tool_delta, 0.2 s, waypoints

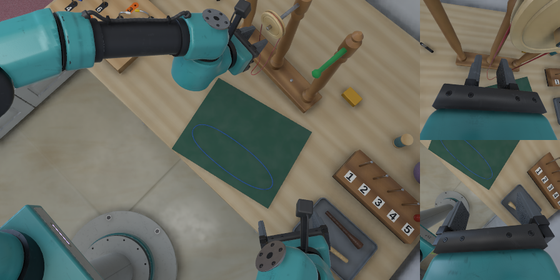R 157 689 -22, 1 84 54, 98 -13 17, 94. L 100 703 389, 68 50 54, 63 0 -78, 32. Camera 933, 0 98 22, 100 0 0

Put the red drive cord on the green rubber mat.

R500500500 L506503511500500500500
